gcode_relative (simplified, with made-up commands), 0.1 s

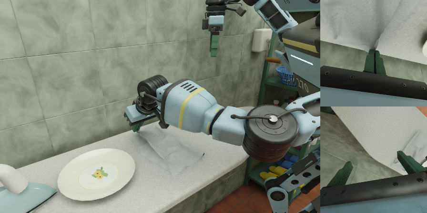R 458 -20 1171, 0 0 -100, 0 100 0, 110. L 721 175 930, 43 -35 -83, 65 76 2, 2. Camera 504 785 1287, 18 -90 -40, -98 -19 -3

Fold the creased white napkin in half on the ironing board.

T1 G91 G1 X0.0 Y-0.1 Z0.0
T2 G91 G1 X4.1 Y1.5 Z-8.8 A-0.5 B0.0 C2.6 S0.1
